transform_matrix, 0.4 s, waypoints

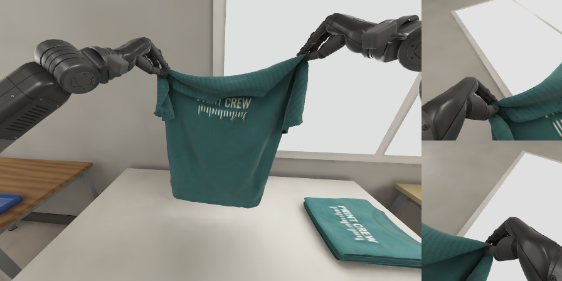R 567 -203 1501, 80 37 -47, 43 20 88, 0, tips 16 38 125, 22 50 126, 4 49 125, -12 47 122, -28 49 109. L 569 190 1466, 80 -38 -47, -43 19 -88, 0, tips 15 -38 125, 21 -52 126, 4 -54 126, -13 -47 122, -28 -49 109. Base. Head 5 24. Camera 93 8 1458, 90 8 -42, 9 -100 0
right matrix: -0.419 0.426 0.802 0.567 0.908 0.197 0.370 -0.203 0.000 0.883 -0.469 1.501; gripper: 0.000; thumb: 0.016 0.038 0.125; index: 0.022 0.050 0.126; middle: 0.004 0.049 0.125; ring: -0.012 0.047 0.122; little: -0.028 0.049 0.109
left matrix: -0.427 -0.428 0.797 0.569 -0.904 0.194 -0.381 0.190 0.009 -0.883 -0.469 1.466; gripper: 0.000; thumb: 0.015 -0.038 0.125; index: 0.021 -0.052 0.126; middle: 0.004 -0.054 0.126; ring: -0.013 -0.047 0.122; little: -0.028 -0.049 0.109
base: 0.000 0.000 0.000
head: 0.086 0.418

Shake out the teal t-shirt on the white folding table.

right matrix: -0.419 0.427 0.801 0.567 0.908 0.197 0.370 -0.203 0.000 0.883 -0.470 1.501; thumb: 0.020 0.075 0.107; index: 0.018 0.029 0.115; middle: 0.005 0.040 0.120; little: -0.028 0.050 0.109
left matrix: -0.428 -0.426 0.797 0.569 -0.904 0.194 -0.381 0.190 0.008 -0.884 -0.468 1.467; thumb: 0.019 -0.076 0.106; index: 0.019 -0.030 0.116; middle: 0.004 -0.043 0.120
head: 0.086 0.420
